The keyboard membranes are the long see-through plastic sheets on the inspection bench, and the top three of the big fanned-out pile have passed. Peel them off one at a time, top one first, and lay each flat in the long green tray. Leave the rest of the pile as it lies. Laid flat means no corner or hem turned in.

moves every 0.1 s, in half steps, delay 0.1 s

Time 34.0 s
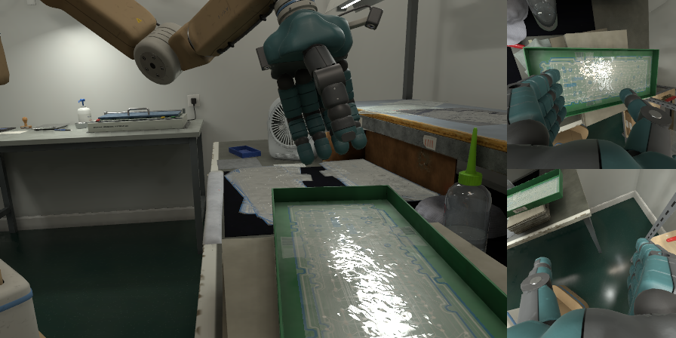C514 R405532268573568504483524404156t500404681i543593684m514593684r486593684l457593684e291500316 L530523390526591467493468405113t500570681i543432684m514432684r486432684l457432684e455489462

L498502608513486489500
L496504608513488493500
L494508608510490497500
L492512606510490499500
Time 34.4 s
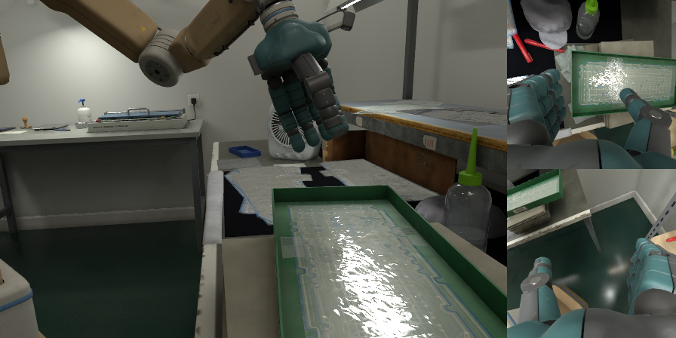C514 R405532268573568504483524404156t500404681i543593684m514593684r486593684l457593684e291500316 L530524413535591479500477403113t500571681i543432684m514432684r486432684l457432684e451490480

L492516606510490503500
L491518604510492505500
L489520603509494507500
L485524603509494509500
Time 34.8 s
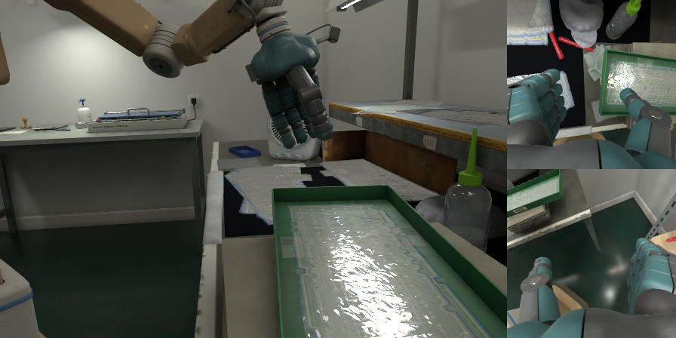C514 R405532268573568504483524404156t500404681i543593684m514593684r486593684l457593684e291500316 L528527433535593486506483402113t500571681i543432684m514432684r486432684l457432684e448485499

L485526601507494511500
L483528601507494513500
L483528601506494515500
L483528599506494515500
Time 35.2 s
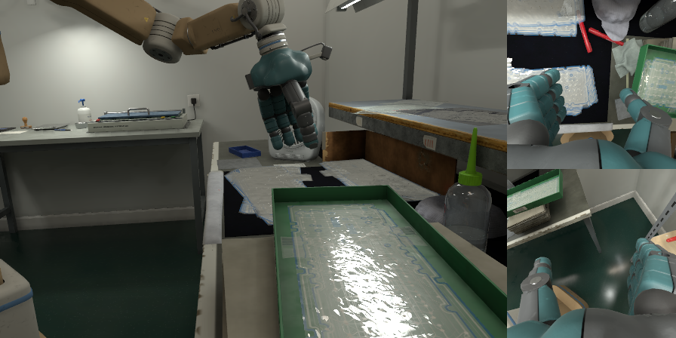C514 R405532268573568504483524404156t500404681i543593684m514593684r486593684l457593684e291500316 L525534458527596493512490401113t500571681i543432684m514432684r486432684l457432684e445477514

L481530599506494517500
L481532599504496517500
L481532597504496517500
L480530592506496517500
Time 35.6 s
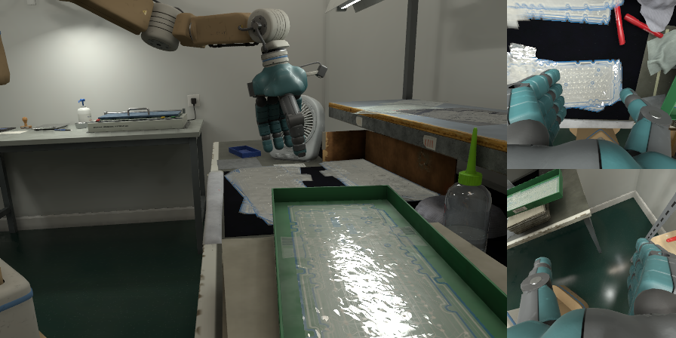C514 R405532268573568504483524404156t500404681i543593684m514593684r486593684l457593684e291500316 L521542480515599498517495402113t500571681i543432684m514432684r486432684l457432684e441469524

L483526579507496513500
L487518559505496511500
L490510535
L494502515
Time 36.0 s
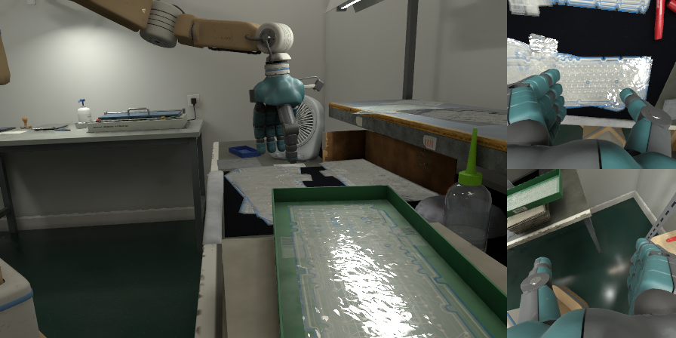C514 R405532268573568504483524404156t500404681i543593684m514593684r486593684l457593684e291500316 L518548495505600500520499402113t500571681i543431684m514431684r486431684l457431684e440467526

L496496504
hold
hold
hold
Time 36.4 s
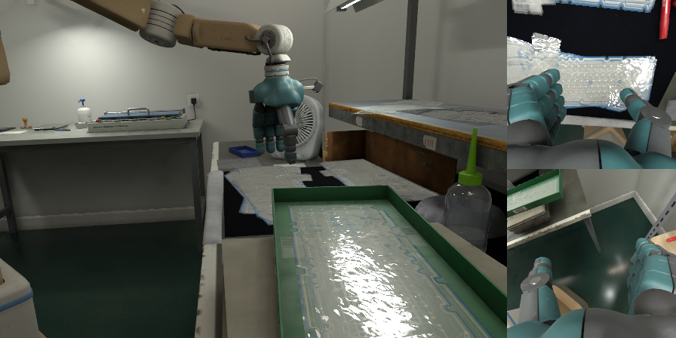C514 R405532268573568504483524404156t500404681i543593684m514593684r486593684l457593684e291500316 L518548496505600501520500402113t500571681i543432684m514432684r486432684l457432684e439466527

hold
L496496498
hold
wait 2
L496518500500500502500
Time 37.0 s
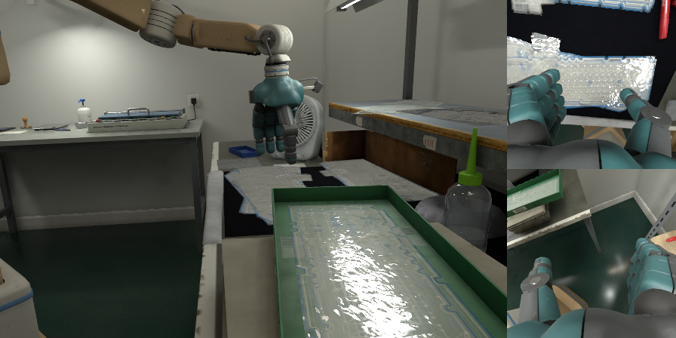C514 R405532268573568504483524404156t500404681i543593684m514593684r486593684l457593684e291500316 L518548496505600501520500402113t500571681i543432684m514432684r486432684l457432684e439467527

L494542499500500504500
L492562497499500506500
L494566497501500506500
L494562497502500504500
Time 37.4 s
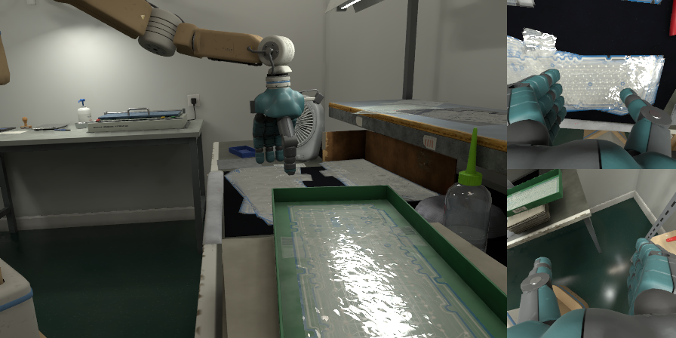C514 R405532268573568504483524404156t500404681i543593684m514593684r486593684l457593684e291500316 L518557496502600501520500402113t500571681i543431684m514431684r486431684l457431684e440474522

L494550497
L496534500500500500500
L496522500
L498508502
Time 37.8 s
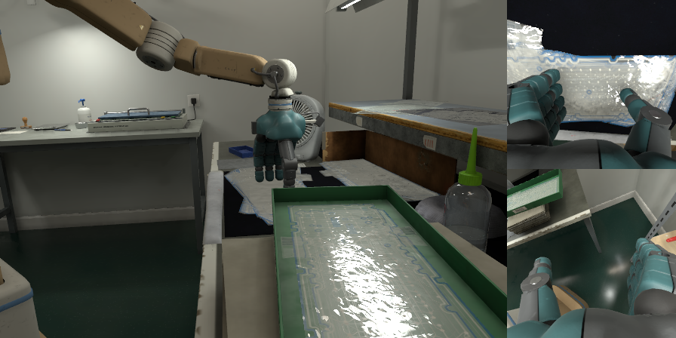C514 R405532268573568504483524404156t500404681i543593684m514593684r486593684l457593684e291500316 L517569496499600501520501402113t500571681i543432684m514432684r486432684l457432684e440482515

hold
L496500500t500501500
hold
Lt500499500i500502500m500502500r500502500l500502500
Lt500493500i500508500m500508500r500508500l500508500
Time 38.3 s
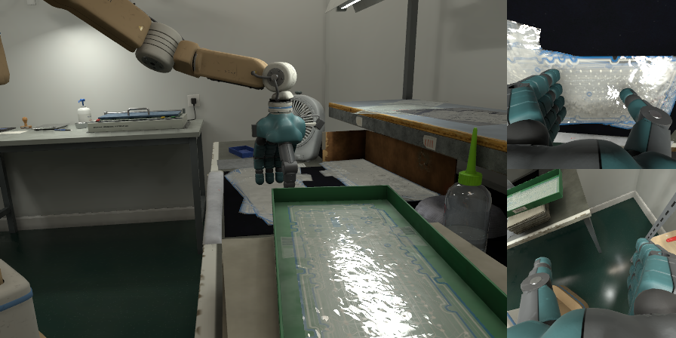C514 R405532268573568504483524404156t500404681i543593684m514593684r486593684l457593684e291500316 L517570496500600501520501402113t500571681i543431684m514431684r486431684l457431684e440482515

Lt500489500i500512500m500512500r500512500l500512500
Li500512500m500512500r500512500l500512500
Lt500489500i500512500m500512500r500512500l500512500
Lt500488500i500512500m500512500r500512500l500512500
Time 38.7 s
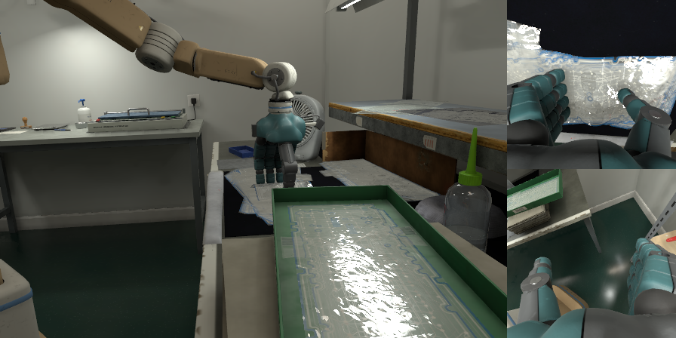C514 R405532268573568504483524404156t500404681i543593684m514593684r486593684l457593684e291500316 L517570496500600501520501402097t500565680i543442684m514442684r486442684l457442684e440482515

Lt500488500i500512500m500512500r500512500l500512500
Lt500488500i500512500m500512500r500512500l500512500
Lt500488500i500512500m500512500r500512500l500512500
Lt500488500i500511500m500511500r500511500l500511500
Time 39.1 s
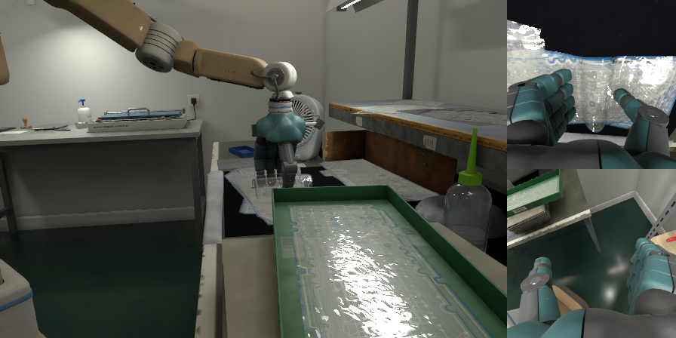C514 R405532268573568504483524404156t500404681i543593684m514593684r486593684l457593684e291500316 L517570496500600501520501402076t500557680i543455684m514455684r486455684l457455684e440482515

Lt500488500i500505500m500505500r500505500l500505500
Lt500488500i500505500m500505500r500505500l500505500
L496502502t500488500
Lt500491499i500506499m500506499r500506499l500506499
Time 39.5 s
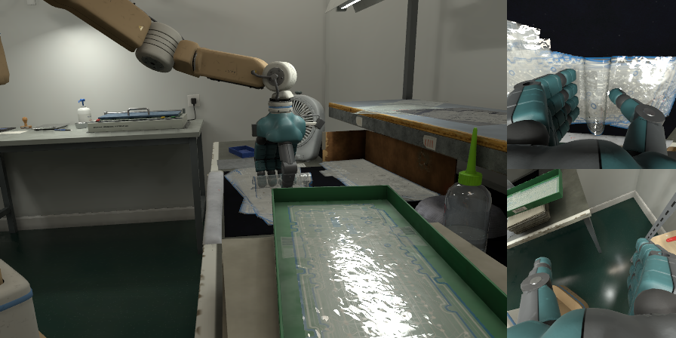C514 R405532268573568504483524404156t500404681i543593684m514593684r486593684l457593684e291500316 L517570496500600501520501402060t500548681i543462684m514462684r486462684l457462684e440482515

Lt500481496i500511498m500511498r500511498l500511498
Lt500474493i500514497m500514497r500514497l500514497
Lt500478495
Lt500488497i500508499m500508499r500508499l500508499
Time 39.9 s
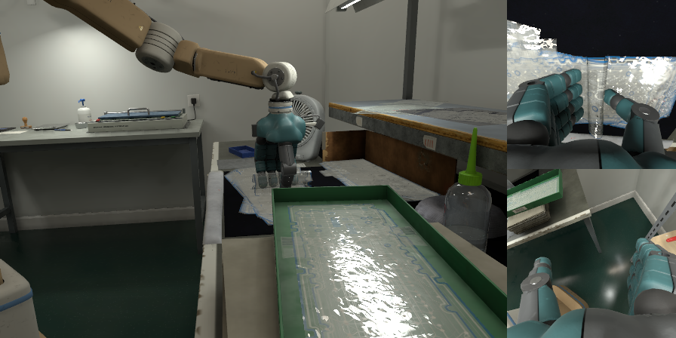C514 R405532268573568504483524404156t500404681i543593684m514593684r486593684l457593684e291500316 L517570496500600501520501402032t500531677i543473682m514473682r486473682l457473682e440482515

Lt500498501i500505501m500505501r500505501l500505501
Lt500503502i500503501m500503501r500503501l500503501
Lt500504503
Lt500504503i500501501m500501501r500501501l500501501
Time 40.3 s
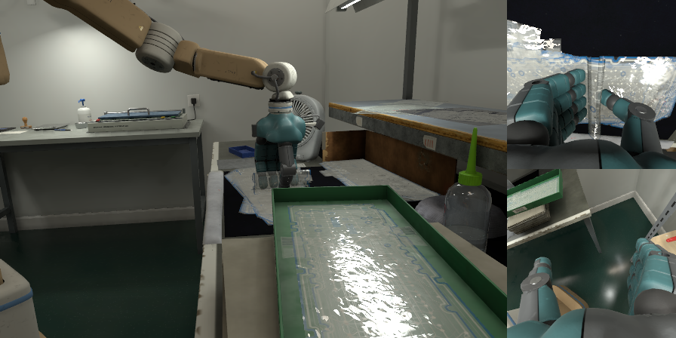C514 R405532268573568504483524404156t500404681i543593684m514593684r486593684l457593684e291500316 L517570496500600501520501402022t500527677i543479682m514479682r486479682l457479682e440482515

Lt500504502
Lt500504502
hold
L496498500t500495499i500504499m500504499r500504499l500504499
L496496500t500486496i500508498m500508498r500508498l500508498
L496492500t500477491i500511496m500511496r500511496l500511496
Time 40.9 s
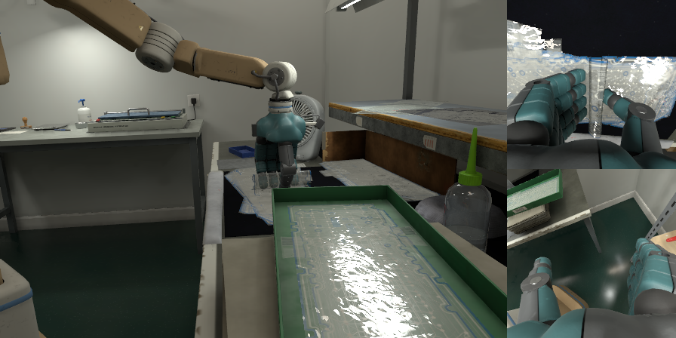C514 R405532268573568504483524404156t500404681i543593684m514593684r486593684l457593684e291500316 L517570496500600501520501402025t500530679i543479683m514479683r486479683l457479683e440482515

L496488500t500479492i500510497m500510497r500510497l500510497
L496484500t500484494i500508498m500508498r500508498l500508498
L498482500t500490497i500507499m500507499r500507499l500507499
L498476502t500491497
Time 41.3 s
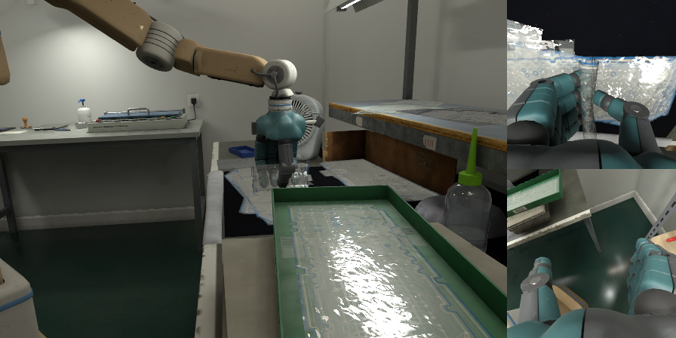C514 R405532268573568504483524404156t500404681i543593684m514593684r486593684l457593684e291500316 L517568496500600501520501402000t500513674i543489680m514489680r486489680l457489680e440481516

L496468502t500490497i500507499m500507499r500507499l500507499
L496452498t500489496i500507498m500507498r500507498l500507498
L499438494t500488496i500507498m500507498r500507498l500507498
L501424488t500487495i500508497m500508497r500508497l500508497
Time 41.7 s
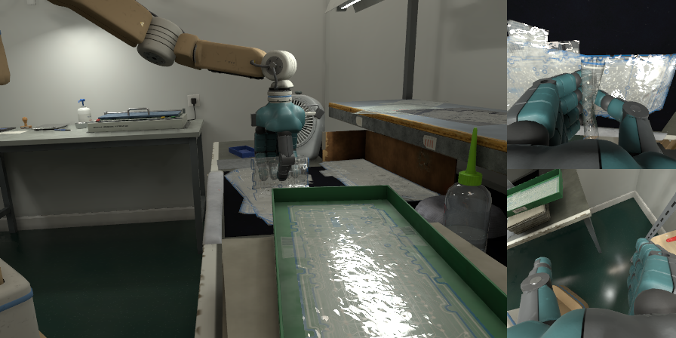C514 R405532268573568504483524404156t500404681i543593684m514593684r486593684l457593684e291500316 L517562496500600501520501402000t500514675i543490682m514490682r486490682l457490682e440478519

L502414484
L504408480500500500500
L505408474500502498500t500487495i500508497m500508497r500508497l500508497
L508412463500504496500
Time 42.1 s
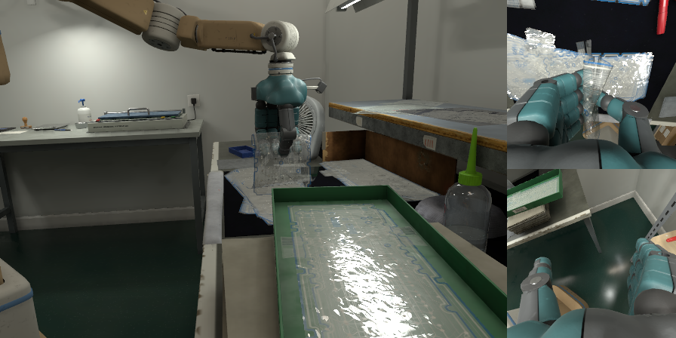C514 R405532268573568504483524404156t500404681i543593684m514593684r486593684l457593684e291500316 L518545492500600501520501402000t500514675i543491682m514491682r486491682l457491682e442467523

L512420447499506494500
L516428429497508492500t500486495i500508497m500508497r500508497
L519440418497510488500l500508497
L522452408498514484500t500486494
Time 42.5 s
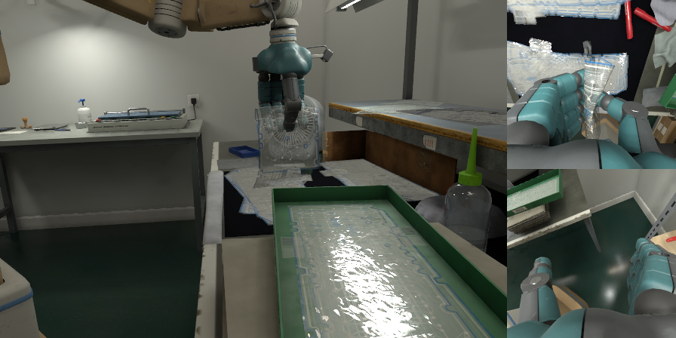C514 R405532268573568504483524404156t500404681i543593684m514593684r486593684l457593684e291500316 L521528481505600501516500401000t500514675i543491682m514491682r486491682l457491682e447461522

L525460404496514481500i500509497m500509497r500509497l500509497
L525466400496516481500t500485494
L523470400496516481500
L517476417498512486500i500509496m500510496r500509496l500509496
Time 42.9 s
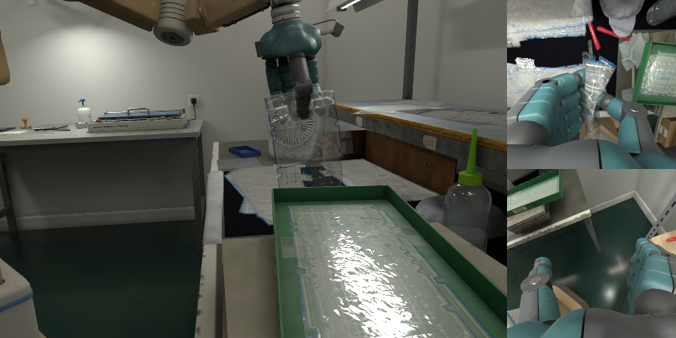C514 R405532268573568504483524404156t500404681i543593684m514593684r486593684l457593684e291500316 L528520460517598497505497400000t500514676i543491683m514491683r486491683l457491683e452467512

L513480437497510488500i500510496r500510496l500510496
L506486462t500484493
L499492488498502496500
L498496500
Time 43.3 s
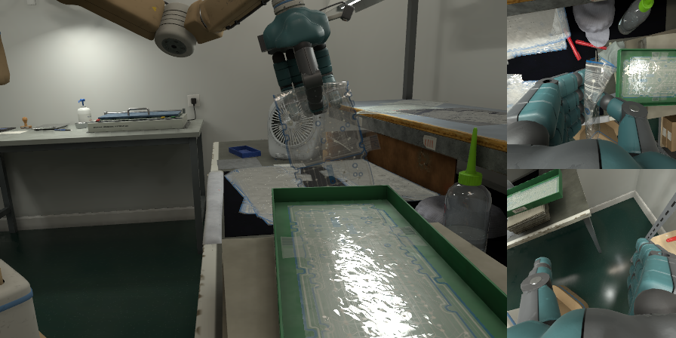C514 R405532268573568504483524404156t500404681i543593684m514593684r486593684l457593684e291500316 L531516446525597495497495400000t500514676i543492683m514492683r486492683l457492683e455473502

hold
hold
hold
hold
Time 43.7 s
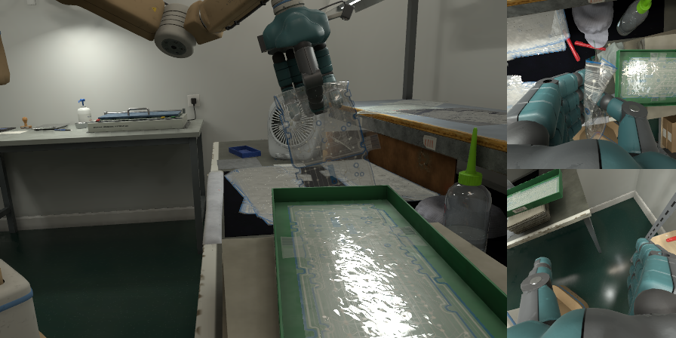C514 R405532268573568504483524404156t500404681i543593684m514593684r486593684l457593684e291500316 L532516445526596494497495400000t500514676i543492683m514492683r486492683l457492683e455474502

hold
L496496504
hold
hold
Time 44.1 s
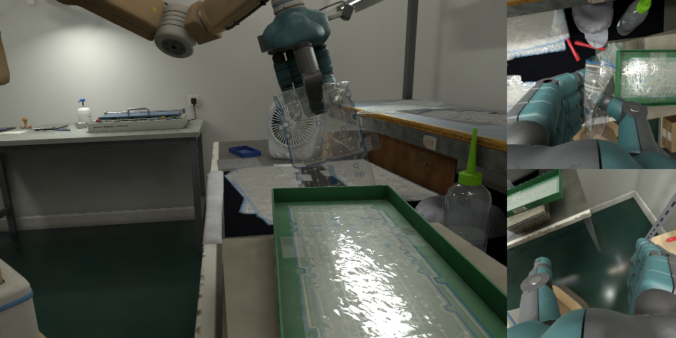C514 R405532268573568504483524404156t500404681i543593684m514593684r486593684l457593684e291500316 L531516445526596494497495400000t500514676i543492683m514492683r486492683l457492683e455474502

hold
hold
hold
hold
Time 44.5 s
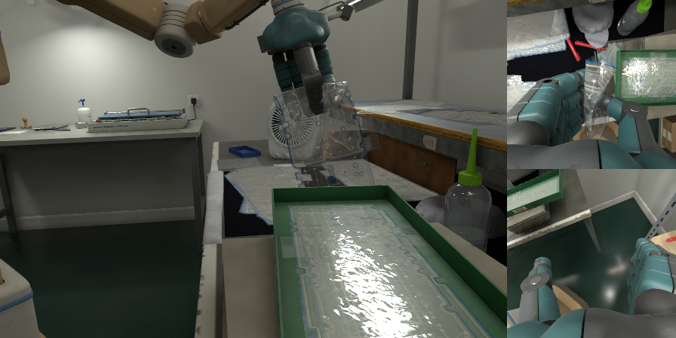C514 R405532268573568504483524404156t500404681i543593684m514593684r486593684l457593684e291500316 L531516446526596494497495400000t500514676i543492683m514492683r486492683l457492683e455473502

L497498472498502500500
L496502441494504501500
L497504417492506501500
L496504405492506501500
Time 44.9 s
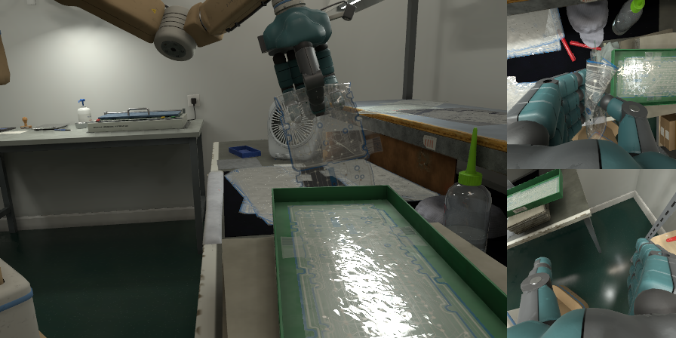C514 R405532268573568504483524404156t500404681i543593684m514593684r486593684l457593684e291500316 L531517440525596492496493400000t500514676i543492683m514492683r486492683l457492683e456476497

L495506401492506501500
L495506401490506501500
L497506403490506501500
L496506405488506501500
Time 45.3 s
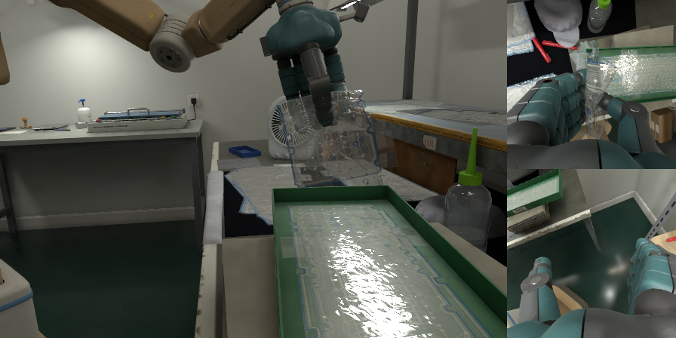C514 R405532268573568504483524404156t500404681i543593684m514593684r486593684l457593684e291500316 L531520418523596485491486401000t500514676i543492683m514492683r486492683l457492683e457483480

L496506405488506501500
L496508409488506503500
L496508411485504504500
L496510411485504504500
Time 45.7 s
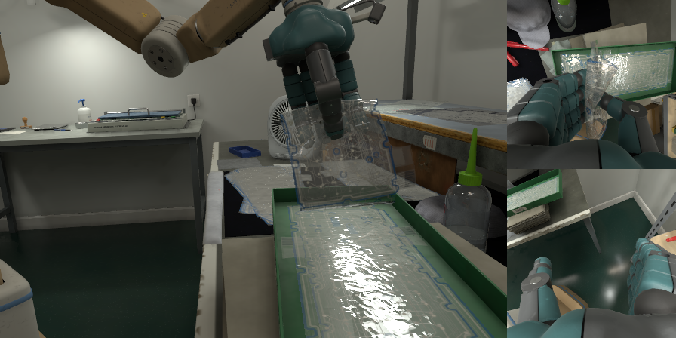C514 R405532268573568504483524404156t500404681i543593684m514593684r486593684l457593684e291500316 L531522397520595476487478403000t500513676i543492683m514492683r486492683l457492683e458485463

L496508413483504504500
L495510415483502506500
L495510417483502506500
L495512417483502506500
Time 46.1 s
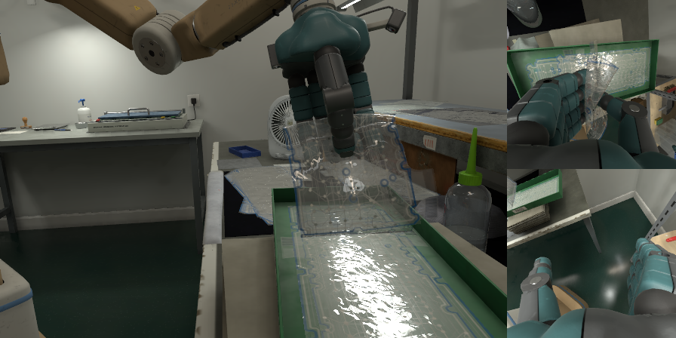C514 R405532268573568504483524404156t500404681i543593684m514593684r486593684l457593684e291500316 L531525378515593465486467407000t500513676i543492683m514492683r486492683l457492683e458483450

L496526431485502504500
L497540451490502503500
L499548474494500501500
L499548490
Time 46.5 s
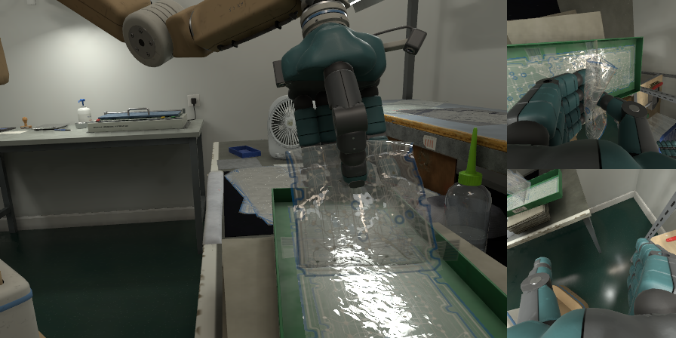C514 R405532268573568504483524404156t500404681i543593684m514593684r486593684l457593684e291500316 L530532362510589456486458410000t500513676i543492683m514492683r486492683l457492683e457480439

L498548500
L498540502t500485494i500509496m500509496r500509496l500509496
L498524504t500498499i500496499m500496499r500496499l500496499
Lt500524504i500473502m500473502r500473502l500473502
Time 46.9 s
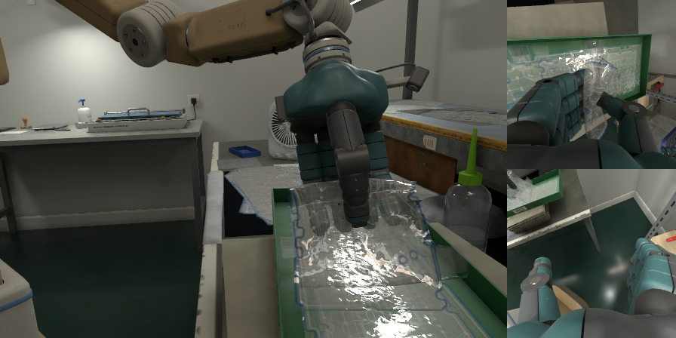C514 R405532268573568504483524404156t500404681i543593684m514593684r486593684l457593684e290500316 L530542359510589455486457411000t500513676i543492683m514492683r486492683l457492683e456481436

Lt500540505i500465502m500465502r500465502l500457501
Lt500540504i500460500m500462500r500460500
Lt500540500l500476499
Lt500532497i500487498r500487498
